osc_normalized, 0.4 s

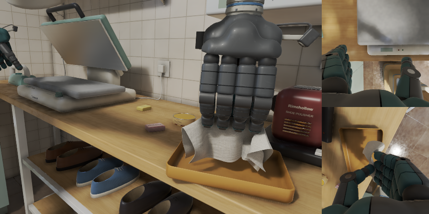R 463 -745 1001, 0 0 -100, -93 -38 0, 0, tips 0 -16 178, 43 7 182, 14 7 182, -14 7 182, -43 7 182. L 441 406 1031, 41 0 -91, 0 -100 0, 156, tips 0 97 180, 43 -93 183, 14 -93 183, -14 -93 183, -43 -93 183. Camera 68 -901 1115, 74 63 -24, 65 -76 3

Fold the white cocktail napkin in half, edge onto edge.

[-0.002, -0.004, 0.018, -0.002, 0.004, 0.000, 1.00, 0.000, 0.000, 0.000, 0.000, 0.000, 0.000, 0.000, 0.000, 0.000, 0.000, 0.000, 0.000, 0.000, 0.000, 0.000, 0.000, 0.000, 0.000, 0.000, 0.000, 0.000, -1.00, 0.000, 0.000, 0.000, 0.000, 0.000, 0.000, 0.000, 0.000, 0.000, 0.000, 0.000, 0.000, 0.000, 0.000, 0.000]
